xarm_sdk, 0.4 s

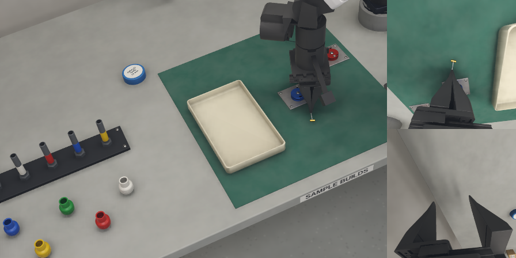R 399 -298 125, 0 -4 -100, -1 100 -4, 75. L 265 219 14, 1 0 -100, 96 -28 1, 0. Camera 600 992 934, -7 -66 -75, -96 26 -13
right.set_servo_cartesian([398.9, -298.5, 125.1, -177.6, 0.3, -179.5])
right.set_gripper_position(850)
left.set_servo_cartesian([264.7, 218.8, 14.2, 179.3, -0.5, 73.5])
left.set_gripper_position(0)

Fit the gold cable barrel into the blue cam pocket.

left.set_servo_cartesian([263.9, 219.3, 24.9, 179.3, -0.5, 73.6])
